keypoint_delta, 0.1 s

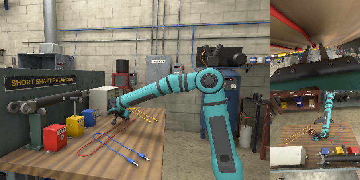R -59 335 1134, 29 57 76, -93 0 36, 28. Base. Camera 351, 0 11 99, 100 -2 0

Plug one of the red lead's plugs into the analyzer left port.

R500499500475501510527501490
